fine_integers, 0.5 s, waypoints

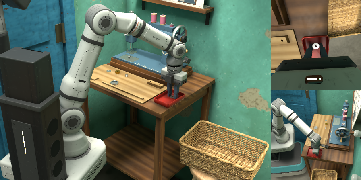R 423 -320 18, 1 0 -100, -30 -95 0, 24. Base. Camera -974 -716 793, 82 34 -46, 39 -92 1
42332,-31984,1816,-31036,4750,-81,2392,0,0,0

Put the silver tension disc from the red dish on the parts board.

42346,-31945,4459,-31027,4750,-100,45,13,0,0
